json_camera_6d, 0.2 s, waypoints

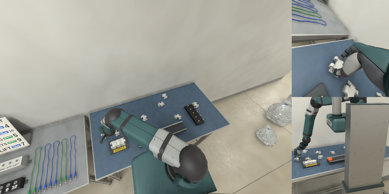R -363 328 1051, -7 67 74, -75 -52 40, 23, tips 15 20 124, 15 73 125, 6 43 70. Base. Camera 1924, 0 -61 -79
{"arm": {"position": [-0.363, 0.328, 1.051], "rotation": [-0.653, 0.528, -0.542, -0.754, -0.521, 0.401], "gripper": 0.023, "thumb": [0.015, 0.020, 0.124], "index": [0.015, 0.073, 0.125], "middle": [0.006, 0.043, 0.070]}, "base": [0.000, 0.000, 0.000]}

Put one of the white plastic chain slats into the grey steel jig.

{"arm": {"position": [-0.336, 0.306, 1.018], "rotation": [-0.660, 0.529, -0.534, -0.748, -0.529, 0.400], "gripper": 0.008, "thumb": [0.015, 0.028, 0.123], "index": [0.016, 0.064, 0.124], "middle": [0.006, 0.043, 0.067]}, "base": [0.000, 0.000, 0.000]}
